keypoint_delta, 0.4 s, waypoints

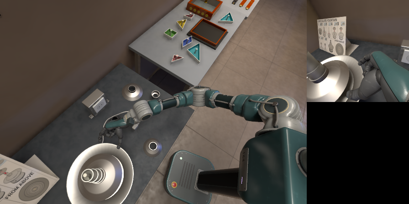R -145 695 141, -23 65 -73, -95 1 32, 52, tips 15 1 125, 15 92 126, 6 44 74, -10 40 66, -21 39 60. Base. Camera 898, 7 88 46, 100 -8 0

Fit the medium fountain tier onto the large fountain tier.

R559535625447504505459504548t500500500i500500500m500500500r500500500l500500500 B500500500
